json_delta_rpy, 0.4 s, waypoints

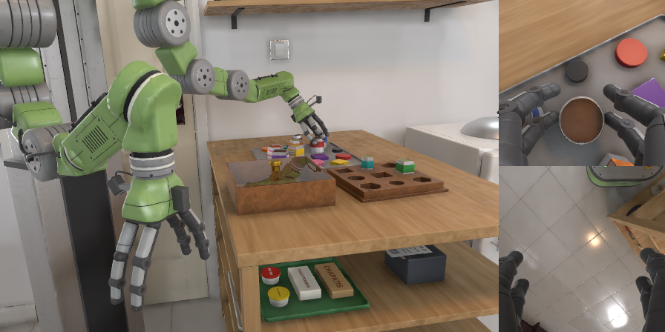R 451 -266 927, 0 0 -100, -1 100 0, 126, tips 18 -74 147, 18 74 147, -18 74 147, -18 -74 147. L 306 782 909, 57 8 -82, 15 -99 0, 47, tips 18 31 146, 18 -32 146, -18 -34 147, -18 35 147. Base. Camera 830 -648 1226, -49 83 -27, 87 50 -4

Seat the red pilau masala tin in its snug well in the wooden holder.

{"right": {"position": {"x": 0.0, "y": 0.1, "z": 0.0}}, "left": {"position": {"x": 4.5, "y": -2.6, "z": 8.2}, "grip": 0.21, "thumb": {"thumb_x": 0.0, "thumb_y": -0.9, "thumb_z": 0.1}, "index": {"index_x": 0.0, "index_y": 1.0, "index_z": -0.2}, "middle": {"middle_x": 0.0, "middle_y": 3.6, "middle_z": -0.7}, "ring": {"ring_x": 0.0, "ring_y": -4.5, "ring_z": -0.7}}, "base": {"forward": -0.2, "left": 0.1, "turn_left": 0.0}}
